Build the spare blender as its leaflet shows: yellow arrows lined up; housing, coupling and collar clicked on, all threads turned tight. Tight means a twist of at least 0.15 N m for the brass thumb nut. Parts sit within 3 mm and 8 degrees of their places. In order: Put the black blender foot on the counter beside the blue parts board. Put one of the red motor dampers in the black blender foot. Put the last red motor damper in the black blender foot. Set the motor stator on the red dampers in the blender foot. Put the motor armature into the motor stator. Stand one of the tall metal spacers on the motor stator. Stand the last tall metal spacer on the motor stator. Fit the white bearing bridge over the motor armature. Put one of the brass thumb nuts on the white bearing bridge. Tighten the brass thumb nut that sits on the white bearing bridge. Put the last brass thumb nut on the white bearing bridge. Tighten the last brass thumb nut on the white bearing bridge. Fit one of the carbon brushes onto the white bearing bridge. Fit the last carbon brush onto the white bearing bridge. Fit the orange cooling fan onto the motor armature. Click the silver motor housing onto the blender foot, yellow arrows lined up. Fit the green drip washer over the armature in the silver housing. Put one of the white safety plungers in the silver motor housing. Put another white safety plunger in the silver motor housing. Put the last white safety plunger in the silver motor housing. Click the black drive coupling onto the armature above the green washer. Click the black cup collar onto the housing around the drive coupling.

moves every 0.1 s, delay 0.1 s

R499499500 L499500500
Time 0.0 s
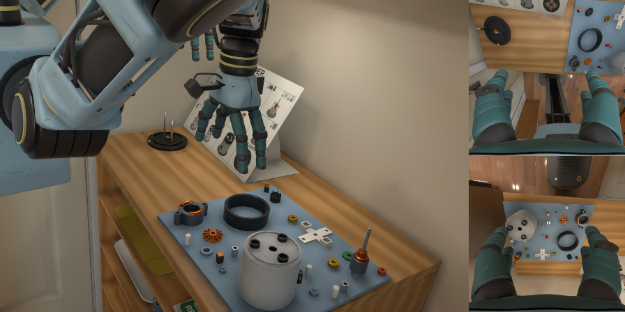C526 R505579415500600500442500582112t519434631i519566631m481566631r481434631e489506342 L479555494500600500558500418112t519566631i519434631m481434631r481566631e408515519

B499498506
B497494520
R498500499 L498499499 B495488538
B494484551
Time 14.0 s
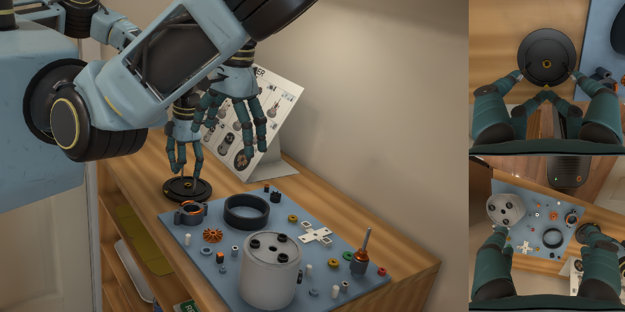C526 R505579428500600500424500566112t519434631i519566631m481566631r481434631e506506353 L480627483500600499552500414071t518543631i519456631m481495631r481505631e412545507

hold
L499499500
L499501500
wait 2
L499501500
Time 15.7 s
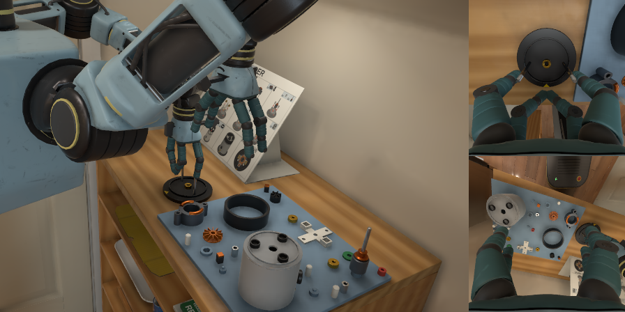C526 R505579428500600500425500566112t519434631i519566631m481566631r481434631e506506353 L480627483500600500552500414074t518544631i519454631m481494632r481506632e412545507

L498487500t500506500i500494500m500492499r500508499
L498476501t500519499i500481499m500469499r500531499
L497469505t500519500i500482500m500456500r500544500
L494469515t500510500i500490500
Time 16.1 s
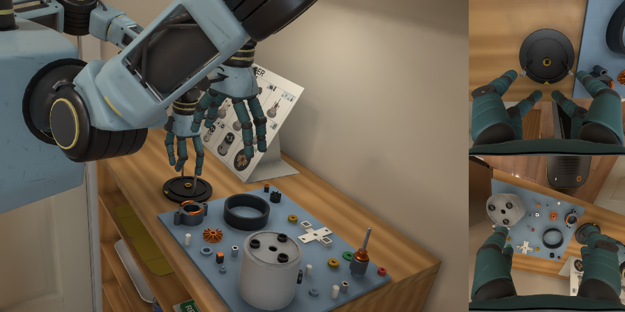C526 R505579428500600500424500566112t519434631i519566631m481566631r481434631e506506353 L480622484500600500551500414097t518557631i519443631m481478632r481523632e411543507

L490473527t500498501i500501500
L486480543t500491500i500507500
L482486556t500491500i500509500m500496499r500504499
L478489565
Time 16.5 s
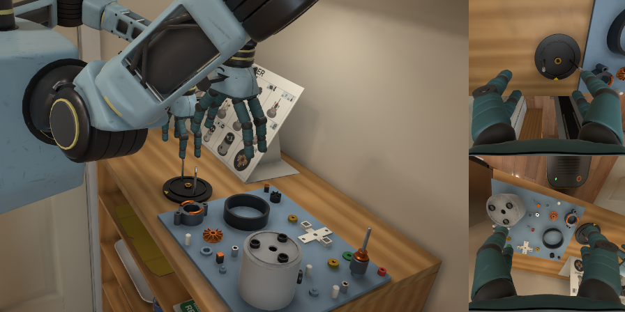C526 R505579428500600500424500566112t519434631i519566631m481566631r481434631e506506353 L476613495501600499551499414097t518556631i519443631m481448632r481552632e403540511

L476490569i500504500
L476490571
L476490571
L476490571e481500507
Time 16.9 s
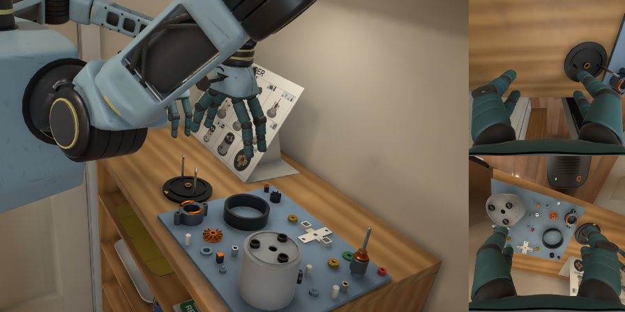C526 R504579428500600500424500566112t519434631i519566631m481566631r481434631e506506353 L469610515501600499551499414091t518553631i519446631m481447631r481553631e395540515

L477490570e486501505
L479490565
L481491557
L484493545
